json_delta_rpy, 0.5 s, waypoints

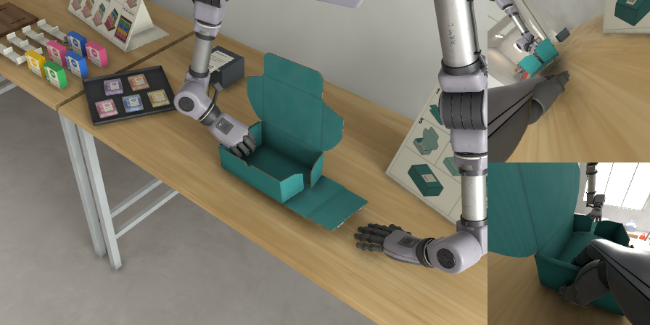R -130 -187 848, -41 26 -87, 34 93 12, 4, tips 14 34 124, 21 53 126, 5 53 124, -11 53 122, -29 52 109. L 61 291 798, -7 -16 -98, 39 90 -18, 30, tips 55 -104 74, 30 -144 97, 5 -154 102, -20 -145 98, -44 -121 87. Base. Camera 1011 343 1915, -67 -32 -67, -43 90 0

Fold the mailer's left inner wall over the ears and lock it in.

{"right": {"position": {"x": -6.1, "y": -0.7, "z": -6.6}, "rotation": {"roll": 3.3, "pitch": 1.0, "yaw": 0.0}, "grip": 0.00, "thumb": {"thumb_x": 2.3, "thumb_y": 19.7, "thumb_z": -6.8}, "index": {"index_x": -1.0, "index_y": -11.7, "index_z": -4.8}, "middle": {"middle_x": 0.0, "middle_y": -2.8, "middle_z": -0.8}, "ring": {"ring_x": 0.0, "ring_y": -2.8, "ring_z": -1.2}, "little": {"little_x": -0.7, "little_y": -1.5, "little_z": -0.3}}, "left": {"position": {"x": -2.7, "y": -7.0, "z": -3.0}, "rotation": {"roll": 0.1, "pitch": 0.0, "yaw": 0.0}, "thumb": {"thumb_x": -0.3, "thumb_y": -0.2, "thumb_z": 0.1}, "index": {"index_x": -0.1, "index_y": -0.4, "index_z": -0.1}, "middle": {"middle_x": 0.0, "middle_y": 0.5, "middle_z": -0.5}, "ring": {"ring_x": 0.0, "ring_y": 0.3, "ring_z": 0.5}, "little": {"little_x": -0.2, "little_y": -1.9, "little_z": -3.0}}, "base": {"forward": -0.2, "left": -0.1, "turn_left": 0.0}}
